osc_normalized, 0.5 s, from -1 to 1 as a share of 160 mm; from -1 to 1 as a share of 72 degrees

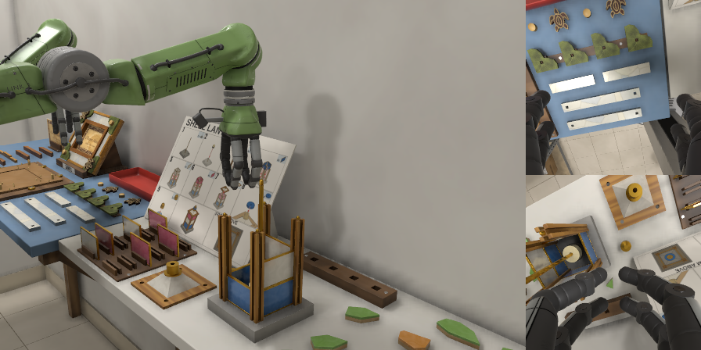R 597 -172 230, -2 -7 -100, 12 99 -7, 11, tips 18 -14 146, 18 13 146, -18 14 147, -18 -14 147. L 359 402 224, 0 0 -100, 0 -100 0, 126, tips 18 74 147, 18 -74 147, -18 -74 147, -18 74 147. Base. Camera 158 -1080 561, 45 84 -30, 88 -47 1

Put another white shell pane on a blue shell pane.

[-0.171, 0.340, -0.162, 0.008, 0.007, 0.282, 0.82, 0.000, 0.000, 0.000, 0.000, 0.000, 0.000, 0.000, 0.000, 0.000, 0.000, 0.000, 0.000, 0.000, 0.000, 0.000, 0.000, 0.000, 0.000, -1.00, 0.000, 0.000, 0.000, 0.000, 0.000, 0.000, 0.000, 0.000, 0.000, 0.000, 0.000, 0.000, 0.000, 0.000, 0.000]
